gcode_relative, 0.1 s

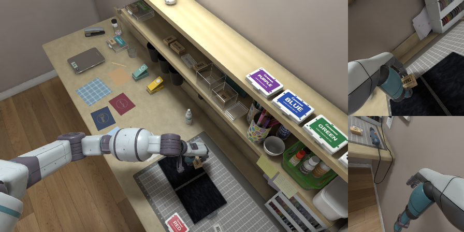R 360 -126 76, 0 0 -100, 100 0 0, 119, tips 21 -14 152, 30 130 154, 6 130 155. L 543 631 81, 1 1 -100, -83 -56 -1, 32, tips 22 -32 153, 29 -83 154, 6 -85 154. Camera 551 148 1173, -12 55 -83, 98 19 -2

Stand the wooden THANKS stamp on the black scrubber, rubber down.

T2 G91 G1 X-19.6 Y-4.5 Z-1.2 A0.0 B0.0 C0.0 S17.0
